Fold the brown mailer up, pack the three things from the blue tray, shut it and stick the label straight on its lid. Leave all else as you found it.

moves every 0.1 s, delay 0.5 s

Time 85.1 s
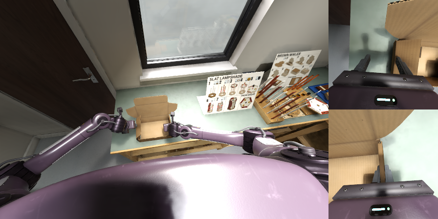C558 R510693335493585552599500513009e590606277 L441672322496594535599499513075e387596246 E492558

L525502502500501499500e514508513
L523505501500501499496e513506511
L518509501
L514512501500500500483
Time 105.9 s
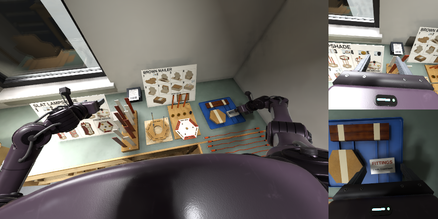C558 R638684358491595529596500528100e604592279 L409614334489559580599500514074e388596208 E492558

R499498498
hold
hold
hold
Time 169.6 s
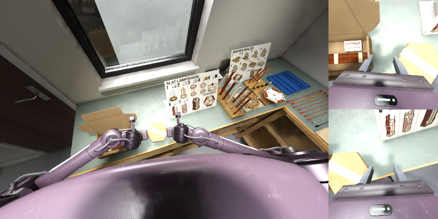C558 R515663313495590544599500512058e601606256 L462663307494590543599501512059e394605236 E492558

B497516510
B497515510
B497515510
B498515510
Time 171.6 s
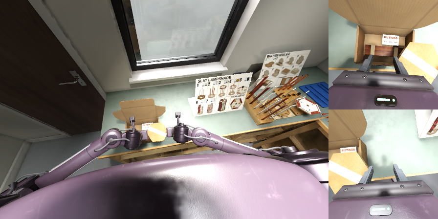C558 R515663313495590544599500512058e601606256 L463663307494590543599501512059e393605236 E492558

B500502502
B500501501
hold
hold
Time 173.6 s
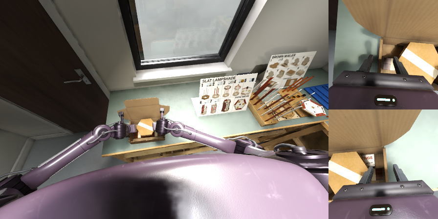C558 R495677326496590544599499511058e581614268 L443677320494590543599501512059e388598236 E492558

R502503499 L500503498
R506500499 L496500498
R506499499 L496499499
L498499499
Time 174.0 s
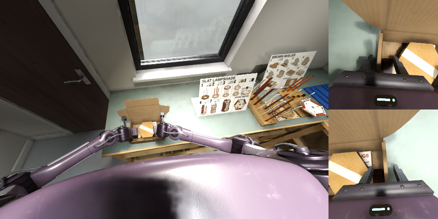C558 R495688326496590544599499511058e579614271 L443688320494590543599501511059e389600238 E492558

hold
hold
R502470499e506499498 L500473499
R502443498500498500500 L500449499500502500500
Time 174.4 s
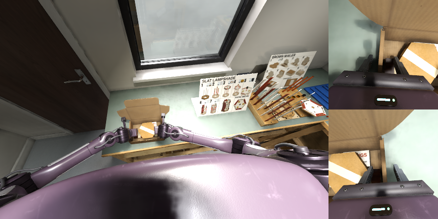C558 R497690326495590544599500511059e580613271 L441690320495590544599500511060e389600238 E492558

R505442497502489500500 L499449498500509500500
R509454496505478501500 L497462495499518500500
R511462497507470502500 L497472495499526500500
R512468498507466502500e532482493 L498480496500531499500
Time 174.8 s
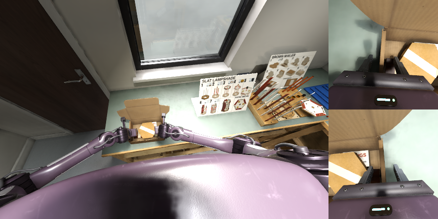C558 R497689326495590544599500511059e580613270 L441688320496590543599500511060e389599237 E492558

R512473503507464502500 L497483495500532499500
R512478509507464501500 L495483494499533500500
R512483516507465502500 L495484495499533500500
R512485522507464502500 L493484498500533499500
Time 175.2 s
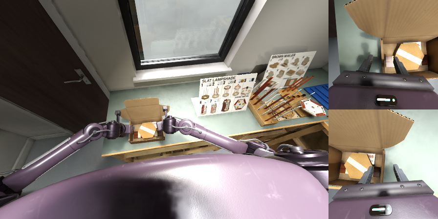C558 R499665326483587546594501534059e589612265 L440668319504590543600499492060e383592235 E492558

R512487524507464502500 L490483503503531498500
R512487525507465502500 L486482510507530496500
R513487525507465502500 L481482521510530494500
R512487522506467502500 L477481530513529492500
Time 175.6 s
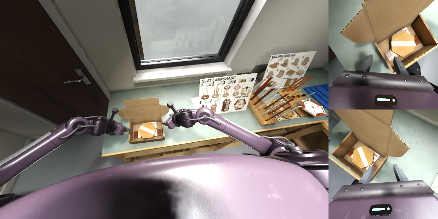C558 R504654328458582539563496577059e602602265 L438661317525590535583499445060e376582234 E492558

R507491513504480502500 L476481534514528492500
R502496503501493501500 L477482531513526493500
R500499498500499500500 L487488517509517495500
L497495504
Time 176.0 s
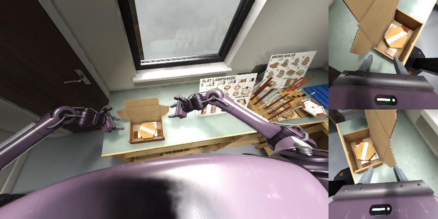C558 R509649339439577519514487598059e606594273 L433654320543587525549501413060e373576236 E492558

L501499497
hold
R501500499
hold
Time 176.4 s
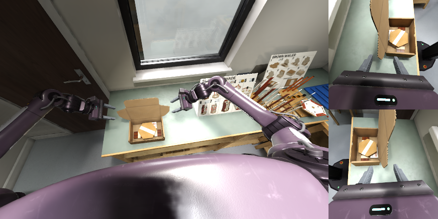C558 R512646343434575506490483598059e604590280 L423646334562576520512516402060e376577245 E492558

hold
R500500499 L501500500
hold
hold
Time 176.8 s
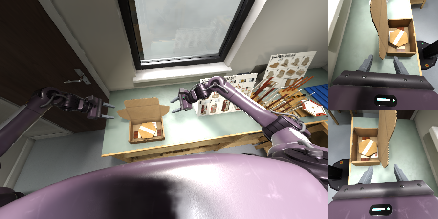C558 R512646344435575506490483598059e604590281 L422646334563575520510517402060e376577248 E492558

hold
hold
R495507500 L512513502
R488514501 L522525504e509512511
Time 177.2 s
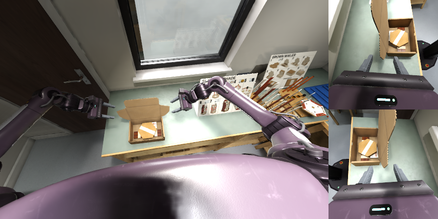C558 R512646344435575506490483598059e604590281 L423646335563575520510517402060e377577248 E492558

R486517501 L518519502500499500500
R487515501500500500460 L506505501500499500460
R492508499501500500460 L501499498501500500460
R498502498501500500460 L501498498501500500460
hold
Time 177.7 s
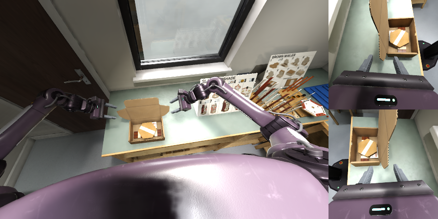C558 R510648344435575506490483598059e603591282 L426650336563575519510517402060e377578249 E492558

R501499499
R501499500500500500460 L501500499500500500460
R500500499500500500470 L500500499500500500462
R500500498
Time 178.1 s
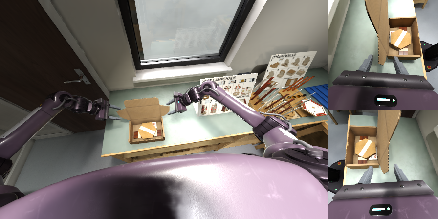C558 R505653344435575507490482598059e599594282 L429653336563575520511518402060e379580249 E492558

hold
L501498499
hold
hold
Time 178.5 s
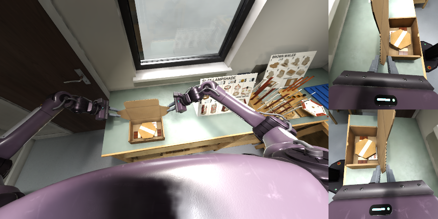C558 R505653345435575507490482598009e598594283 L429653336563575520511517402016e379580250 E492558

hold
hold
R500498500 L502497499
hold
hold
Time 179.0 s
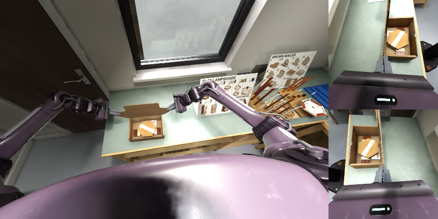C558 R505653344435576506490483598002e598594283 L429653336563575520511517402002e379580250 E492558

hold
R500501493500514502500 L503501493501486498500
R499502487500529505500 L505502487501472495500
R498501481501534506500 L507501482501466494500
R496500482500535507500 L510500483501464494500
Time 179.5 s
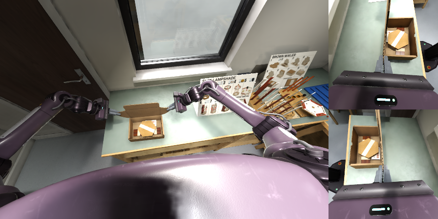C558 R505653344435575506490483598002e598594283 L429653336562575520511517402002e379580250 E492558

R493502485499536507500 L512502486501464494500
R491502489500536507500 L512502491501464494500
R490502491500533507500 L513502493500467493500
R489501491500531507500e473526472 L513501494501470493500
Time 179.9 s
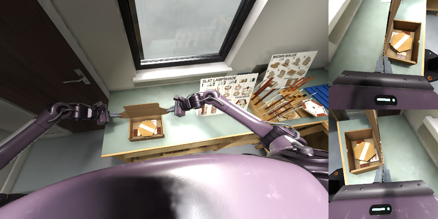C558 R505654341436573524518483597002e603596273 L429653332558572537538517409002e376579238 E492558

R490500492500529506500e461530471 L513501494501472494500
R490500492499528506500e449532472 L513500495501473494500
R490501492500527506500e440529477 L514501495502473494500
R489503492502528506500e436523485 L515502496504472494500
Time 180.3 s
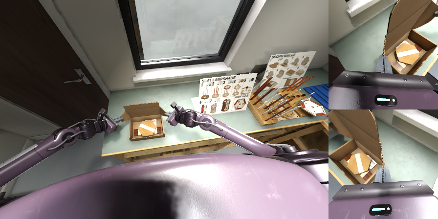C558 R502655337451567556567488573002e604603258 L433654329535567565581513443002e373575225 E492558

R490504491504528507500 L515504495507473494500e553556486
R494507488509520506500 L512507491511481495500e552545479
R499510486515509504500 L507511486516490498500
R502513485519502503500 L504513484519497501500
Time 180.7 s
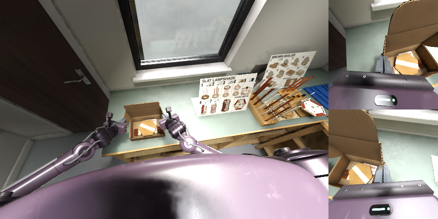C558 R498655334474564572593495537002e588616246 L438654327509565576598506483002e378585220 E492558

R503514486520499502500 L502514484520501503500
R503514488519497500500 L500516486519503504500
R503513491518496499500 L499515489517504505500
R503508494511497499500 L500510493510503503500
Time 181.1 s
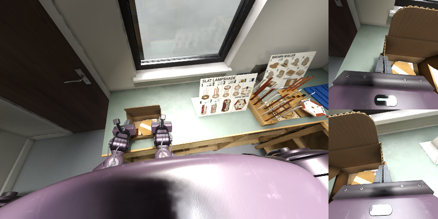C558 R494658329496551586600502503002e565623238 L443658324486551585598497518002e400608212 E492558

L501504496503501501500
R501499499
L501500498
R500499499501500500514
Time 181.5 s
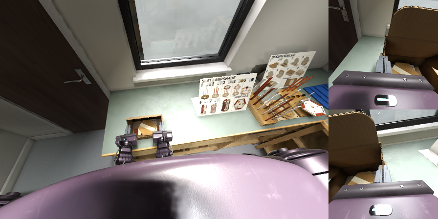C558 R495664325492527596600502507002e567622237 L443663319487527595599498514002e403609209 E492558

R500499499501500500512
hold
hold
hold
R501499499
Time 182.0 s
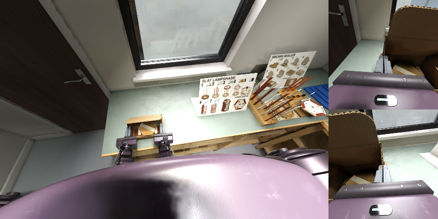C558 R496665324490521597600501510002e567622236 L443665318488521597599499512002e405610209 E492558

R502499498
R505494486501498500500
R509488473502495499500e525494495 L501499499
R510486477507486497500
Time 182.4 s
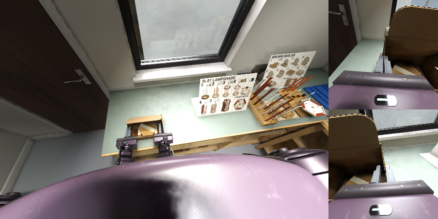C558 R495665324490521597600501510014e567622236 L443665318488522597599499513002e405610209 E492558

R509486490511476496521
R509486498513472495500
R511486499514471495500
R511485499514471495500
R510485498513471495500
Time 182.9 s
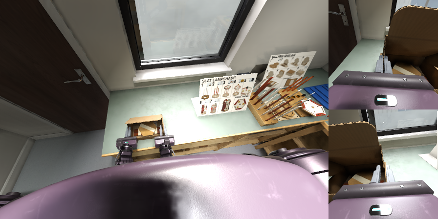C558 R497663318487520597599500513014e572621235 L443665318488522597599499512002e405610208 E492558

R507485499513470495500
R504486501514470495500
R500487504514471494500
R497487506514471494500
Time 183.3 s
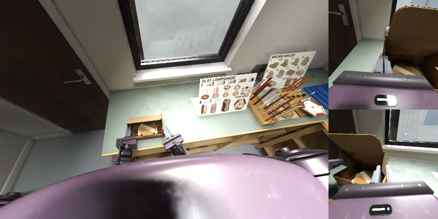C558 R501657315451505587586487549020e595611245 L443665318488522597599499513002e405610209 E492558

R494488508513470495500
R492489510513470495500e495482539
R492489510514471494500e490482542
R493490510513472494500
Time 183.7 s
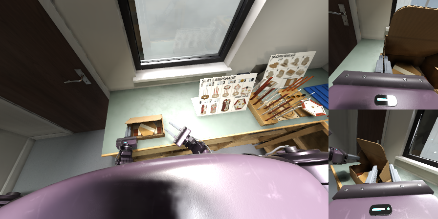C558 R504650315419495558556469576035e609597258 L443665318488522597599499513002e405610209 E492558

R496493506508482496500
R499496502503493499500
hold
hold
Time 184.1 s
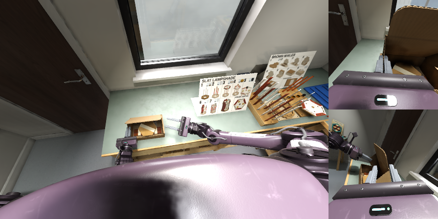C558 R501646318402495517517449585035e611588272 L443665318488522597599499513002e405610208 E492558

hold
hold
R498500500
hold
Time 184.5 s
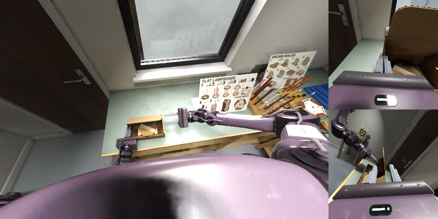C558 R500643321401500490492439579035e607583283 L443665317488522597599499512002e405610208 E492558

hold
hold
R493499499500500500485
R487498499
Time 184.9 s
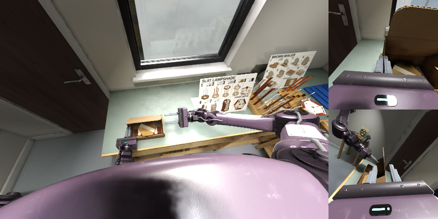C558 R500643321401500489492439579035e607583283 L443665317488522597599500513002e405610208 E492558

R484498499499499499500
R486498499
R491498499499500500500
R497499499499500500473
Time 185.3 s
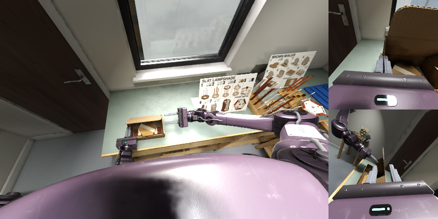C558 R500643321401500489492439579035e607584283 L443665317488522597599500513002e405610208 E492558

R500499499500500500500
hold
hold
hold
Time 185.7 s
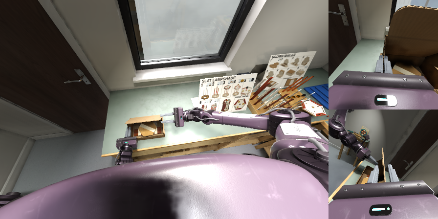C558 R493642321401500488491440579020e604585285 L443665317488522597599500512002e405610208 E492558

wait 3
R501499498
hold
hold
R501499499
hold
L500500499501500499514
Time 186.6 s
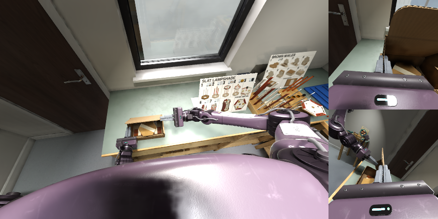C558 R493642321401500488491440580002e604585285 L443665317488522597599500512002e405610208 E492558

L500499499501500499512
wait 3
L500500499
R500500497502500500500 L500499496
R501504493511500502500 L502495480
R502508488521500503500 L501491466499500501500
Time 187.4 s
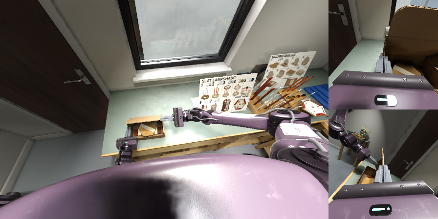C558 R493642321401500489491440580002e604585285 L443665317488522597599499512002e405610208 E492558

R502513485530500503500 L481485474493503500500
R501514486536500504500 L461479492486505500486e442451505
R500516490539500505500 L464471508482507500500
R500517492541500505500 L481465519482507500500
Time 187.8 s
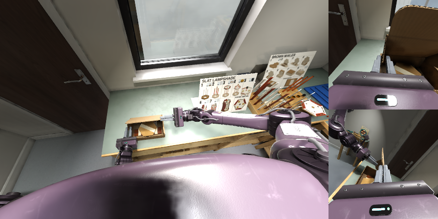C558 R493642321401500489491439579002e604585285 L443665317488521597599499512014e405610208 E492558

R500517492543500505500 L506468528482507500500
R502517493543500505500 L525475532482507501500
R502515496540500504500e487505508 L534485527483506501500
R501513498536500504500e487505508 L538494520485506500500e510525526
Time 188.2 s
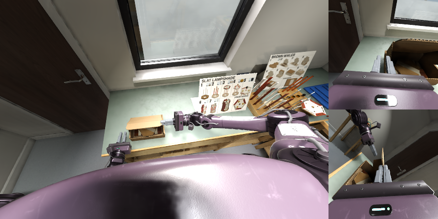C558 R494647317401500489495412547002e603586286 L435659308492532594600500508014e390597205 E492558

R501512499535500504500e487507505 L539502516485506500500e519535528
R500513500536500504500 L538509512484506501500e531544528
R500514502537500504500 L537515508486505500500e538544527
R500514502538500504500 L533522504492504500500e528529521
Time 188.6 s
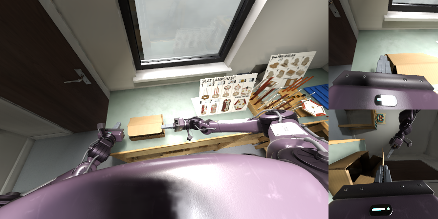C558 R495655313401500488502401486002e600589287 L436646319502557582600501497000e378582214 E492558

R500512502537500504500 L527526500497502500500e515513516
R500510501531500504500 L518526498
R499510500524500503500 L510524497
R499510499518500502500 L505521493
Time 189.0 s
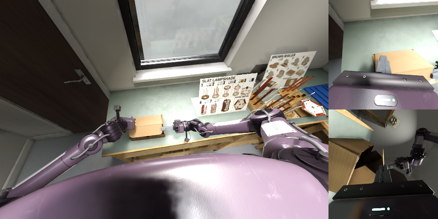C558 R494661313401500489507423437002e594591290 L452646327507574567599501489000e386597226 E492558

R500511496510500501500 L502518490
R501509493498500499500 L501514490
R501506492490500498500 L500510492
R501504494491500499500 L500505495
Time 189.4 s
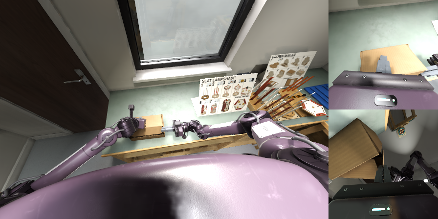C558 R494667314401500489511465407002e588596290 L463657328508579561599500486000e393605233 E492558

R500502496
hold
hold
hold
